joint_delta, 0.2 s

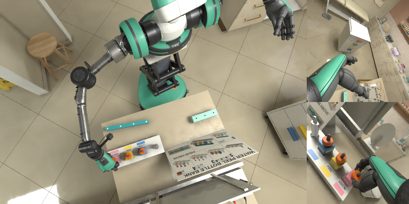R joints 45 81 -45 69 104 -52 -33, 500 -579 128, 0 0 -100, 98 19 0, 29, tips 14 26 124, 24 69 125, 6 70 125, -10 40 64, -22 39 58. L joints 52 117 3 133 -84 76 -26, 384 316 545, 86 -39 -34, -22 -87 44, 96, tips 15 12 123, 21 -106 124, 4 -106 125, -13 -107 122, -28 -104 102. Torso joints 295. Base. Camera 543 -349 1110, -24 12 -96, 45 89 0

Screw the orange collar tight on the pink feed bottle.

R484546469609315575875484t504528490i498485496m499483494r500500497l501501497 L498501502500500500501500 B500500500
